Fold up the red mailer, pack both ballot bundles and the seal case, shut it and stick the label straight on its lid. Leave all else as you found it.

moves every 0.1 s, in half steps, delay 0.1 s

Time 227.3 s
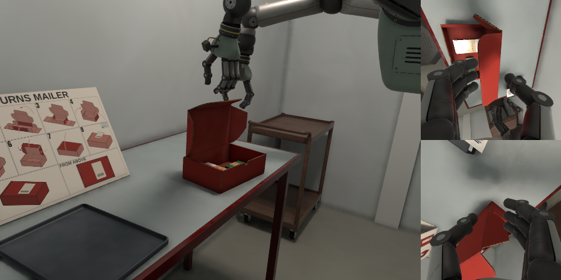C516 R526548551492599491599509508043t500469645i523529647m500529647r477529647e602453543 L504526495483597518434475571045t500532645i523471647m500470647r477471647e502432413

R500504493 L442512473493536493500
R501502494 L443512475495536492500
R501504494 L443512475496536493500
R501504494500502500500 L443512475496536493500
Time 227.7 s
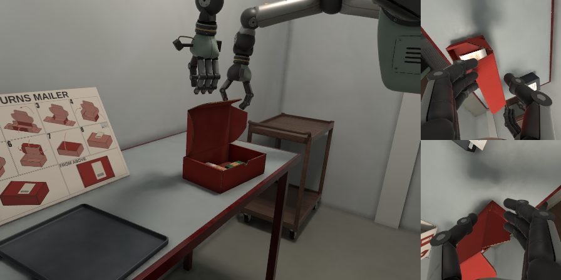C516 R526549550492599491599509508043t500469645i523529647m500529647r477529647e602453543 L491527490494598516453483587043t500531645i523471647m500471647r477471647e498434407

R503504493 L443512475494536494500
R503504493 L444516477494536494500
R501504494 L445528478494536494500e494526520
R501504494 L456552483496530493500e486552523
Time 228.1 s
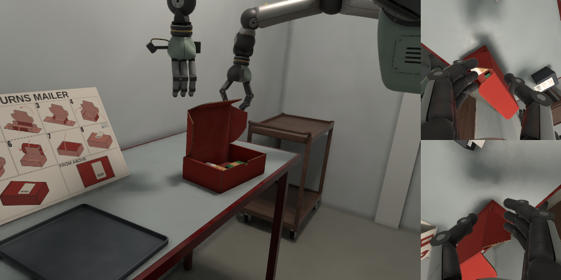C516 R526549549492599491599509507043t500469645i523529647m500529647r477529647e602453543 L479530485503599513478489597043t500531645i523471647m500471647r477471647e498436406

R500504493 L480582491498516497500e484564520
L497590499
R502502496 L504572502
L506542501
